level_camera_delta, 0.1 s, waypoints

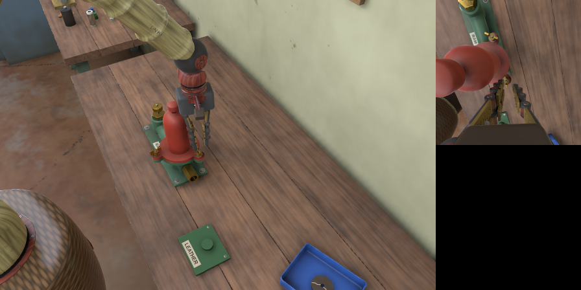R -78 741 735, 1 100 0, 97 -1 24, 21. Camera 902, -3 72 69, 100 3 0

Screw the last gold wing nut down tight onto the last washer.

R538438477500500500539
